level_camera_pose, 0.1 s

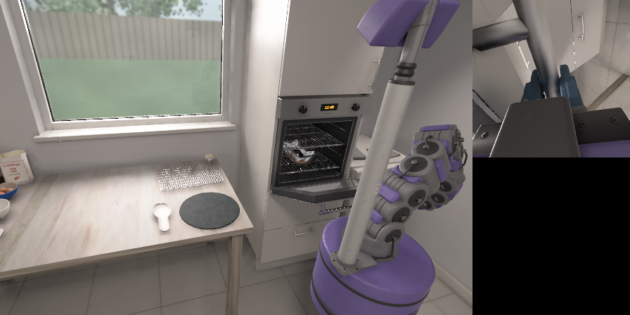R 796 742 1102, -33 58 74, 16 81 -57, 26. Base. Camera 1649, 2 43 90, 100 -4 0
R699686526467558574516581443026 B500500500

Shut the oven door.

R697675531465565568519576438000
